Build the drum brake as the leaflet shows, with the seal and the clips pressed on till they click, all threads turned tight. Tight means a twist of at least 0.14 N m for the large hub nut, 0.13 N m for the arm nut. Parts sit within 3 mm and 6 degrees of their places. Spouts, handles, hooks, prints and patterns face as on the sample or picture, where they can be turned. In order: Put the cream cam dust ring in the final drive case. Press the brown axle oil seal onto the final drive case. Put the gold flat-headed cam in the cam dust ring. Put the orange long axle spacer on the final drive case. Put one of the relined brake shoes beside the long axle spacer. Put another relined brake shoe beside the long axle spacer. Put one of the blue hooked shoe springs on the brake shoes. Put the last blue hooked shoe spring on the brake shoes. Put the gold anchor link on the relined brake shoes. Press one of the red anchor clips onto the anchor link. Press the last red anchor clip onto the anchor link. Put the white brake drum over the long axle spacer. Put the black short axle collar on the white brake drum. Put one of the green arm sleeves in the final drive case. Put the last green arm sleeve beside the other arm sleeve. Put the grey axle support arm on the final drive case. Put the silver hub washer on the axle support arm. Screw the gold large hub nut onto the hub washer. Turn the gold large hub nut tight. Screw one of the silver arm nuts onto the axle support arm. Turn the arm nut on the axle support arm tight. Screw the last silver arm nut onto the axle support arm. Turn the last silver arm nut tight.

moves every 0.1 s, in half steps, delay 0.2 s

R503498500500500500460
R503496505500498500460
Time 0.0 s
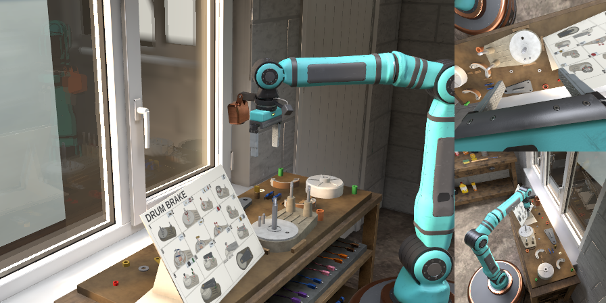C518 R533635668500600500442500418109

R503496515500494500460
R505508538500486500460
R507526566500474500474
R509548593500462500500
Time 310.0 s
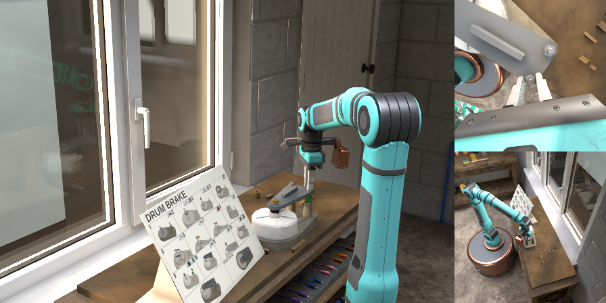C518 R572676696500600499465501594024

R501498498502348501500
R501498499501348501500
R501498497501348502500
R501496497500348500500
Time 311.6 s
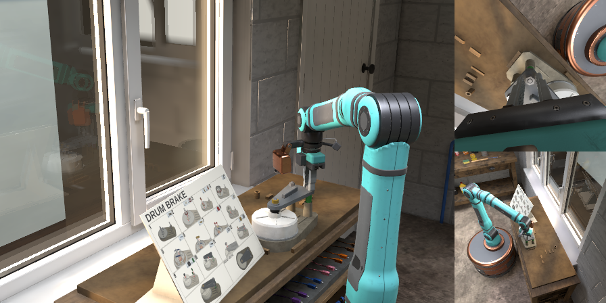C518 R572676696500600500552500415024

R500498497500442500500
hold
hold
R501498497500500500500
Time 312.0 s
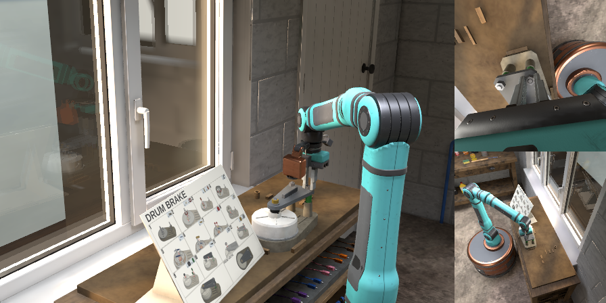C518 R572676696500600500583500444016

R501498497500526500500
R501498497500556500500
R500498497500594500500
R500498497500622500500
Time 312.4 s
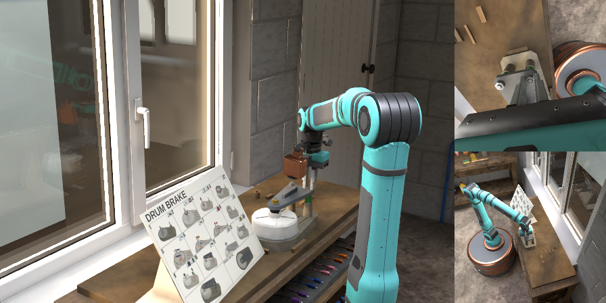C518 R572676696500600500577500436016

R500498497500640500500
R499498497500648500500
R499498497500650500500
R500498498502650500500
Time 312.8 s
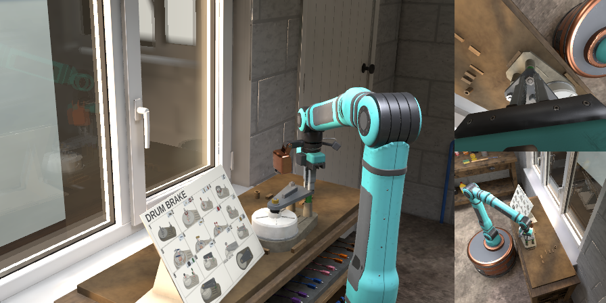C518 R572676696500600499506499400016

R500498496502652500500
R499498496502652500500
R501498497502652499500
R500498497502652499500
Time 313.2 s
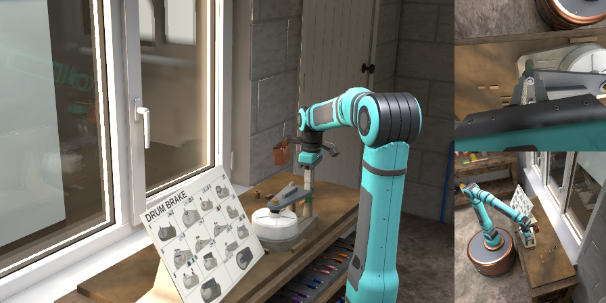C518 R572676696500600500438500421016

R500498497501652498500
R499498497501652498500
R499498498501652498500
R500498498500652500500
